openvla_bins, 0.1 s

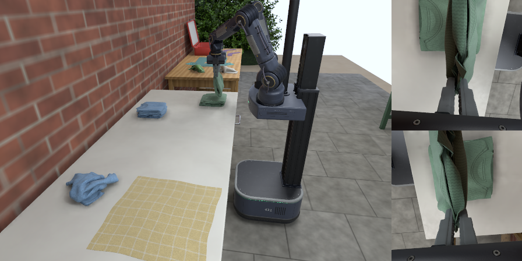R 150 -416 1741, 3 89 46, -98 -6 17, 7. L 129 -358 1629, 3 89 46, 98 5 -17, 6. Base. Camera 1457, -3 -89 -46

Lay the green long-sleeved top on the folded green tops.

133 128 132 128 128 128 10 133 128 132 128 128 128 1 128 128 128
